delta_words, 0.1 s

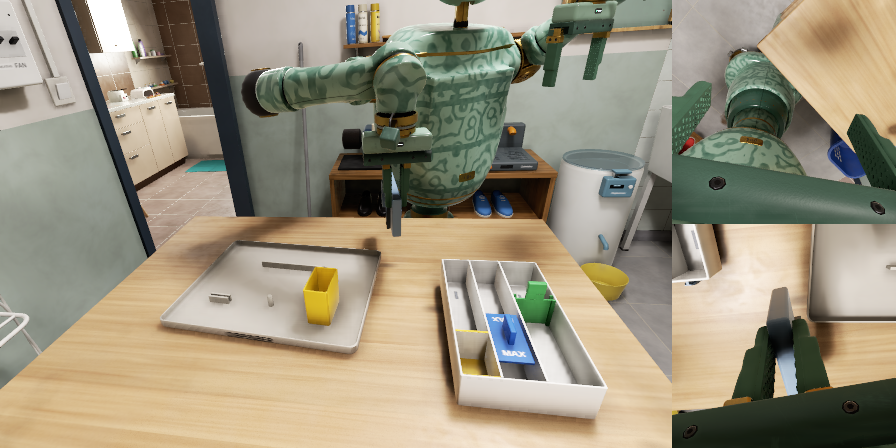R 91 262 598, 1 100 1, -100 1 2, 15. L 445 91 743, 0 100 0, -89 0 -45, 110. Base. Camera 424, -3 45 89, 100 7 0

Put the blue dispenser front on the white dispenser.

R right 30 near 7 ccw 16 close 15 L right 0 B500500500
